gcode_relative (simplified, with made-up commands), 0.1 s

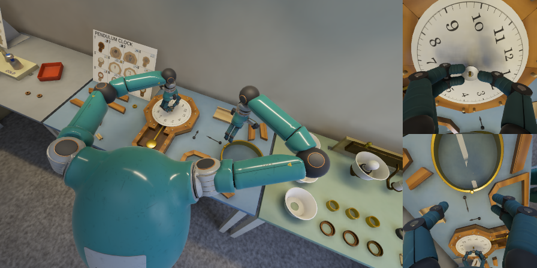R 352 -348 198, 0 1 -100, -85 53 0, 80, tips 0 -49 145, 12 48 146, -12 48 146. L 566 1 64, 1 1 -100, 77 -64 0, 20, tips 0 21 130, 12 -16 130, -12 -16 130. Base. Camera -174 -200 907, 57 1 -82, 11 -99 7

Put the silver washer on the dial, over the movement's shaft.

T1 G91 G1 X0.0 Y0.0 Z0.0 A0.0 B0.0 C0.0 S80.2
T2 G91 G1 X-0.2 Y-0.1 Z-5.5 A0.0 B0.0 C0.0 S5.1
